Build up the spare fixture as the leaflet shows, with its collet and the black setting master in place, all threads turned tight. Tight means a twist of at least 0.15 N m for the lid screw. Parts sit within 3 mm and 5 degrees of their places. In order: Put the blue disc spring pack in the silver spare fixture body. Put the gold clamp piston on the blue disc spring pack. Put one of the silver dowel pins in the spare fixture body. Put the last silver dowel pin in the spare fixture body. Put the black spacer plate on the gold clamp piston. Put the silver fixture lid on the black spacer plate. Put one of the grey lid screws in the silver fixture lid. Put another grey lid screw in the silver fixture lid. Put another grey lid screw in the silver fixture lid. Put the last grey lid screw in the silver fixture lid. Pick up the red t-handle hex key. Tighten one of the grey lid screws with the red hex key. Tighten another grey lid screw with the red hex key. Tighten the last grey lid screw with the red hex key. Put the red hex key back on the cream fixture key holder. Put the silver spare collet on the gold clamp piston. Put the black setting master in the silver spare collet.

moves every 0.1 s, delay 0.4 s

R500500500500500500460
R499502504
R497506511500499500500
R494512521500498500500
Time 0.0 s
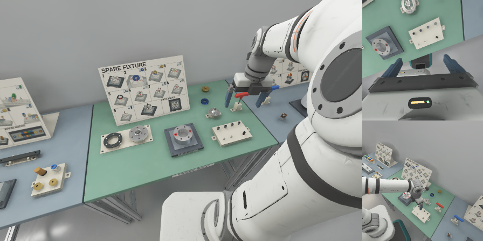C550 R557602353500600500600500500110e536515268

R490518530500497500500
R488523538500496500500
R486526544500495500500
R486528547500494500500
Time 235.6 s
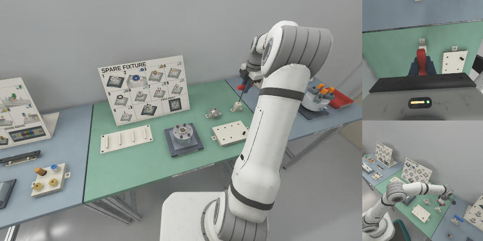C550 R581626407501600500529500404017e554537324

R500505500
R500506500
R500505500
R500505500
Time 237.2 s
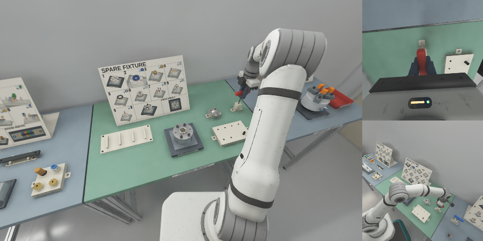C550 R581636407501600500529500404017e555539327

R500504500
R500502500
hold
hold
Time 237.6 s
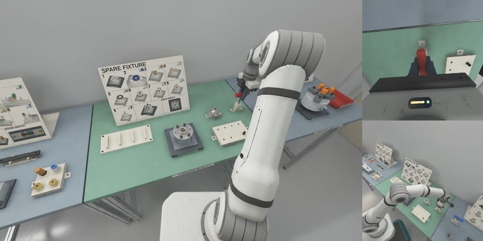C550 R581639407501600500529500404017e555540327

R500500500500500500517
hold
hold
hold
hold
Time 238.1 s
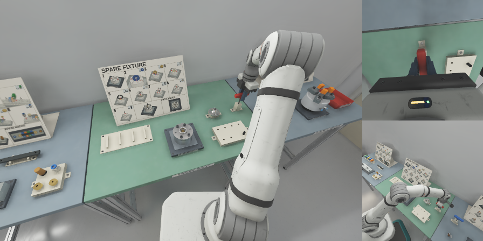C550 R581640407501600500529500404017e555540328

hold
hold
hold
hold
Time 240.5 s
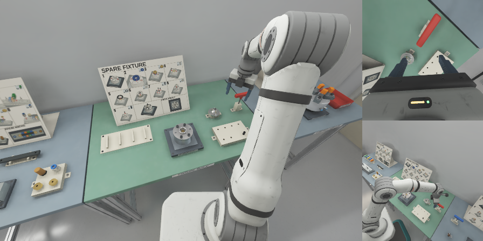C550 R567627395500600500586500449085e547529314

R485507499500480501500
R485507501500481501500
R485508502500481500500
R483509503500481500500
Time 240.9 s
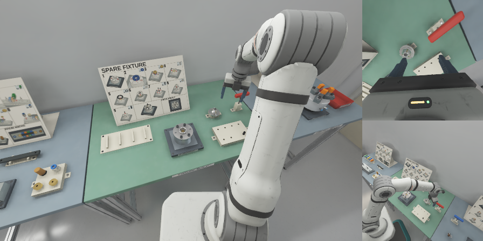C550 R562629394500600500597500475085e545528313

R481510503500481500500
R480514504500482500500
R480518504500484500500
R484522503500491500500
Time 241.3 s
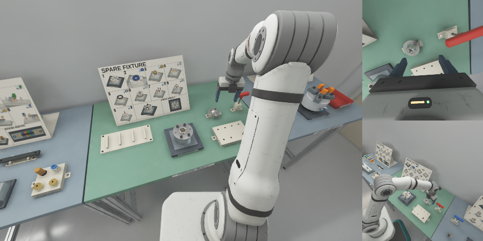C550 R555633394500600500600500504085e543529314

R490523502500497500500
R496518501
R499510500
R499504499
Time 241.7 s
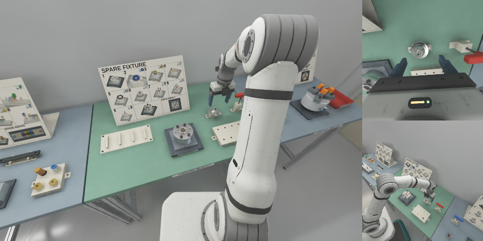C550 R547639396500600500596500529085e540531318

hold
hold
hold
R500505499
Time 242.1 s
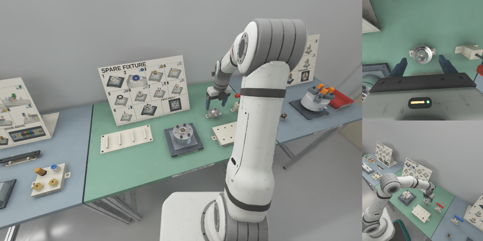C550 R545646396500600500596500530085e539533322

R500511499
R500517499
R500519499
R500517499
R500512500
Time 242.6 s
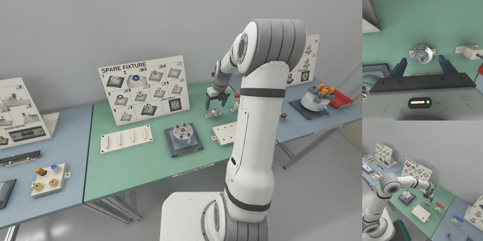C550 R545647396500600500596500529085e539533322

R500506500
hold
hold
R500500500500500500470
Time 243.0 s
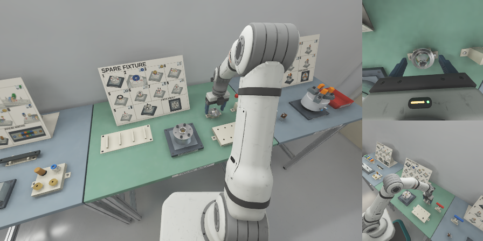C550 R545654396500600500596500529085e539536326

hold
hold
hold
hold
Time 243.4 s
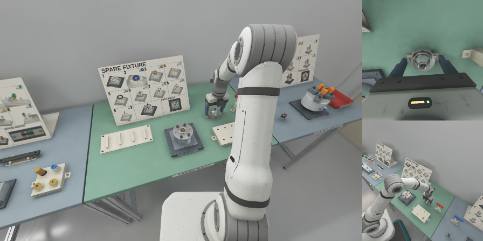C550 R545656396500600500596500529085e539537327

hold
hold
hold
R500491500
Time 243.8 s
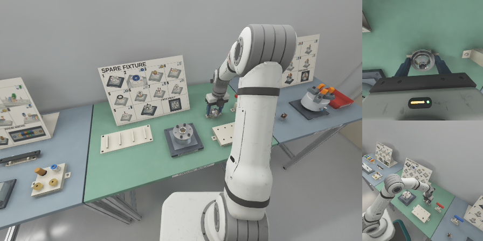C550 R545656396500600500596500529064e539537327

R499481499
R496469495
R490461490
R479461480
R469468470
R463477464
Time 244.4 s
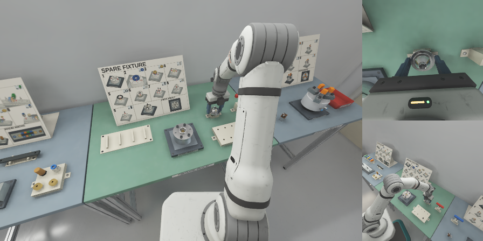C550 R545653396500600500596500529064e539535325

R461483462
R460486461
R460487461
R459487461
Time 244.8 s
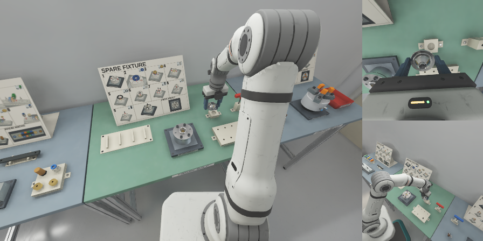C550 R536638388500600500596500529064e535527312

R460489461
R462495463
R466503467
R477512478
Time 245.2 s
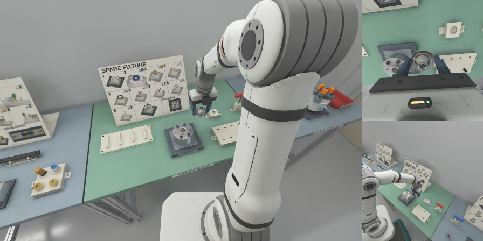C550 R520632372500600500596499529064e530520297

R487518488
R495516496
R499510499
R500504500
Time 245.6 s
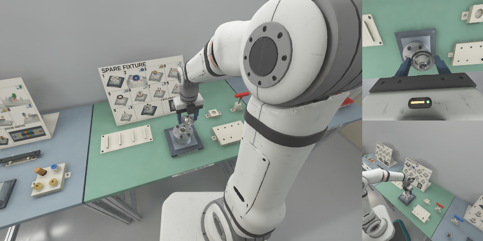C550 R504630356500600500596500529064e528517285

hold
hold
hold
hold
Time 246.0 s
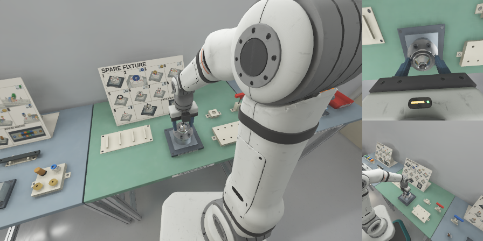C550 R501636353500600500596500529064e526518288

R500500500
R500502501
R500503501
R500503501
R500504500
R500504500
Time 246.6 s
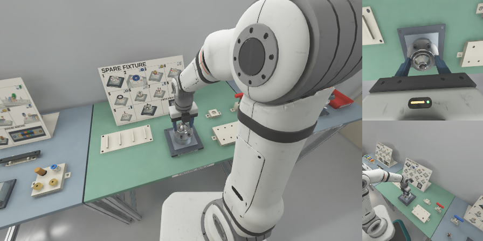C550 R500637353500600500596500529064e526518288

R500504500
R500503499
R500503499
R500503500
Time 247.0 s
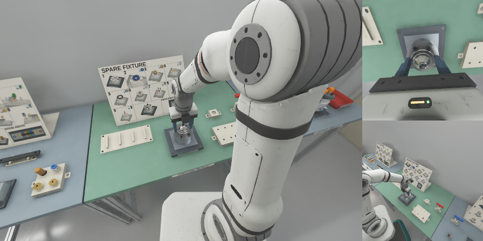C550 R500639354500600500596500529064e525518290

R500502500
hold
hold
R500499500
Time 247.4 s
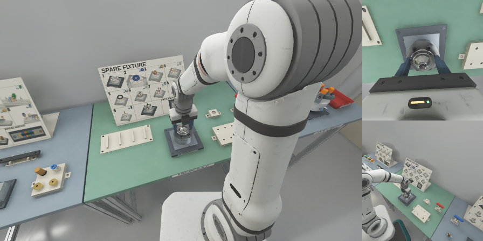C550 R500641353500600500596500529064e525519291

hold
hold
hold
R500500500500500500513
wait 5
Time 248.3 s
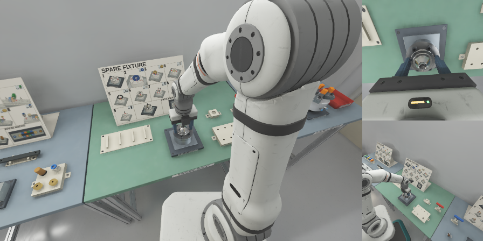C550 R500641354500600500596500529064e524519291

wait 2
R500493500
R501485500
R503474500
R508467500
R524471501
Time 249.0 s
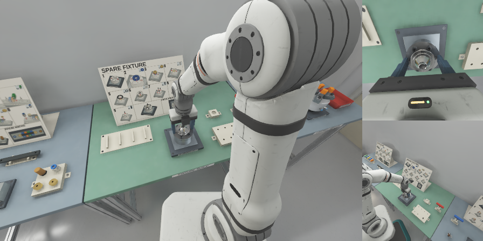C550 R500641354500600500596500529077e524519291

R540481503
R550494504
R553503504500500500460
R553508504500500499460
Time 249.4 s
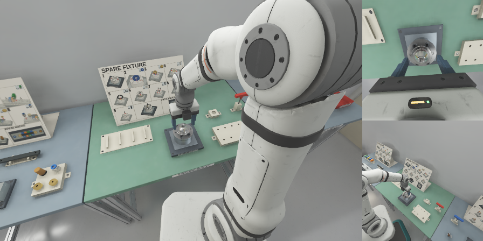C550 R502632354500600500596500530077e527517285

R553509504500500499460
R553510504500500499460
R554510503500500499463
R554509503
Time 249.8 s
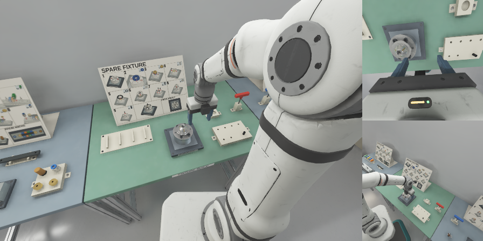C550 R521627355499600500596501529077e533516280

R554509504
R553511504
R552512504
R546515503
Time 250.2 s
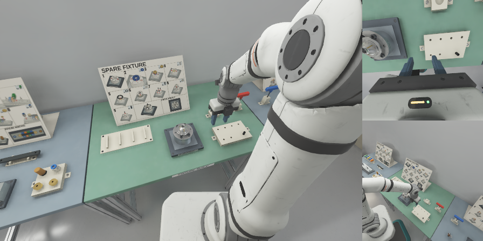C550 R543631356499600500596501529044e537516283

R538518503
R525521503
R514520501
R506515500
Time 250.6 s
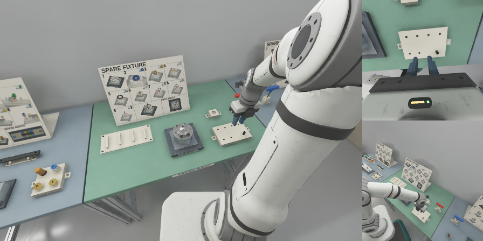C550 R565635358500600500596501529025e543518290

R501509500
hold
hold
R500500500
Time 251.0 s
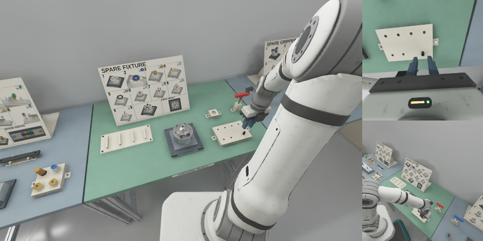C550 R577643359500600500596500529025e550521297

hold
R500501500
R499505499
R499510498
R499515499
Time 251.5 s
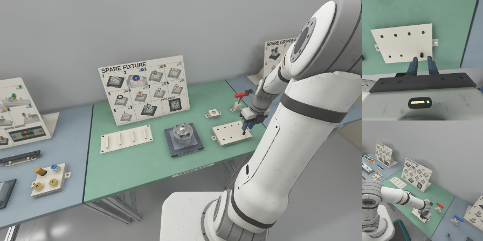C550 R577646359500600500596500530025e550522299

R499518499
R499515500
R500511500
R500505499
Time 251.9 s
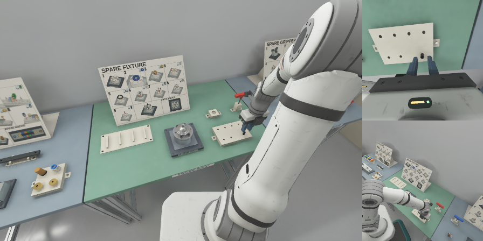C550 R577649358500600500596500529025e551523300

hold
hold
R500500500500500501475
hold
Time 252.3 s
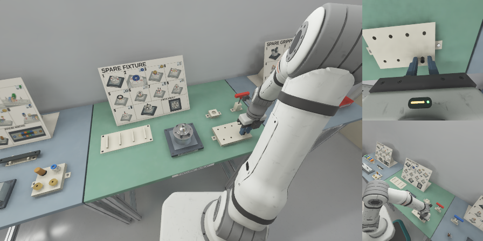C550 R577654358500600500596500530025e553525304

hold
hold
hold
hold
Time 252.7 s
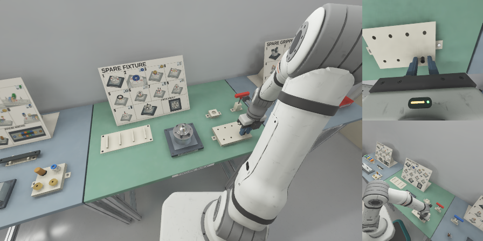C550 R577655358500600500596501529025e553525304

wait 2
R500492500
R499483500
R496472499
R490465499
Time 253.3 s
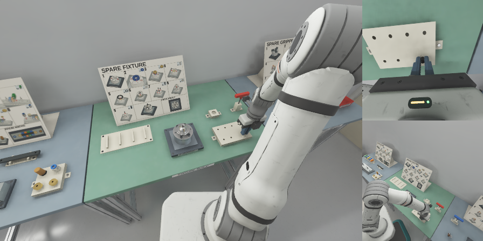C550 R577655358499600500596501529010e553525304

R477463499
R465466498500500500500
R455473497
R450479496
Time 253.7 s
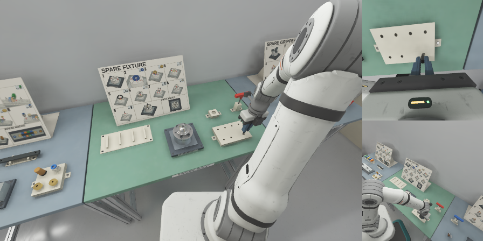C550 R575646358500600500596500529010e551523300

R448484496
R448485497
R447485496
R447485496
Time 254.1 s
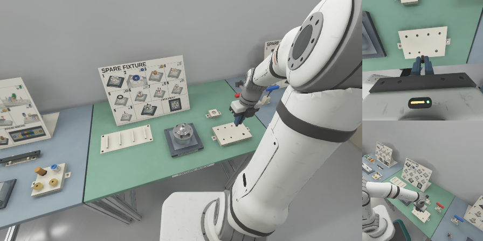C550 R560633357500600500596500530010e542518288

R447486496
R447486497
R447486497
R448488496
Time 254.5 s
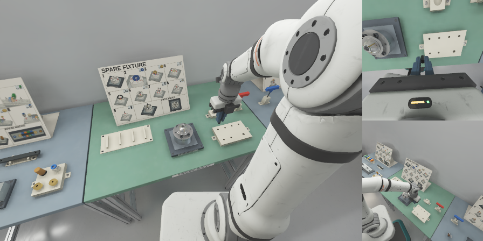C550 R538626356500600500596500530010e536516280

R452495496
R458503497
R472513499
R486518500500500500500
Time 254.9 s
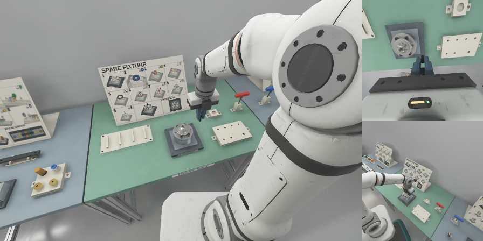C550 R516620354500600500596500530010e533515276

R495516500
R498510500
hold
R500501500
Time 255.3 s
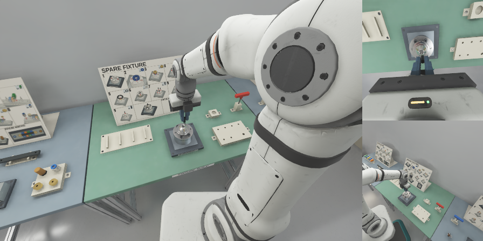C550 R501623353500600500596500530010e530516279

hold
hold
hold
R500500500
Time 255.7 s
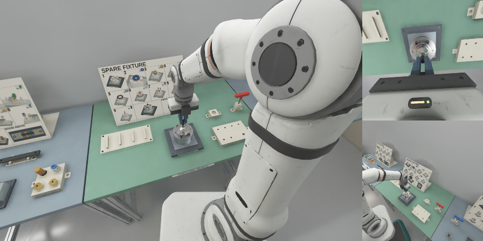C550 R500626353500600500596500530010e528516282

R500502500
R501504500
R501505500
R500505500
R500505500
R500505500
R500505500
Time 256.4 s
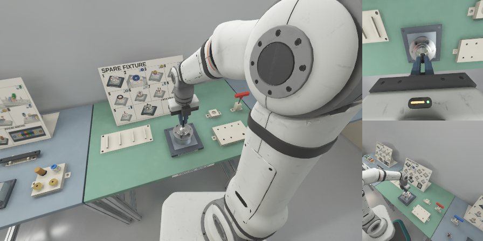C550 R501628353500600500596500530010e528516282

R500505500
R500505500
R500504499
hold
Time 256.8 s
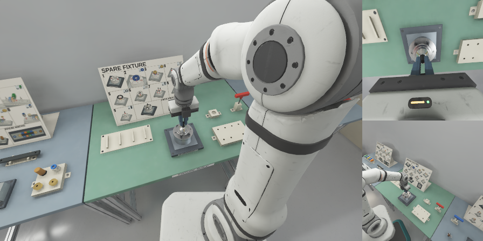C550 R501630353500600500596500530010e527517283

R500500500
hold
hold
R500500500500500500513
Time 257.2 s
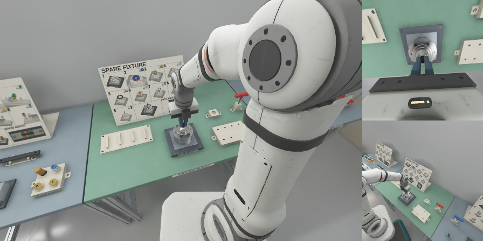C550 R501632353500600500596500530010e527517284

hold
hold
hold
R500500500
hold
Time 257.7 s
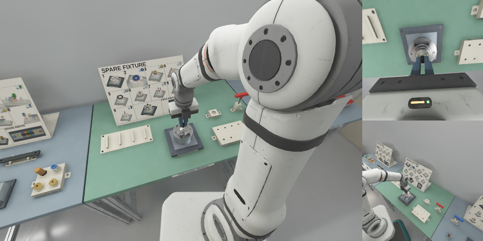C550 R501632353500600500596500530014e527517284

hold
R500492500
R500483499500500500540
R501472497500500500540
R502465494500500500540
R504464489500500500540
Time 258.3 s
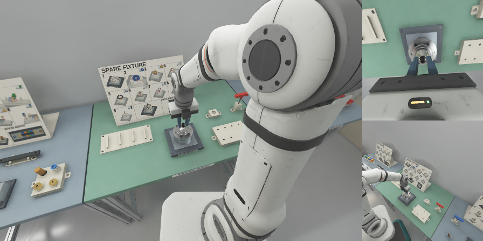C550 R501631353500600500596500530023e527517284

R505470485500500500532
R504478486
R503485489
R502493494499500500500
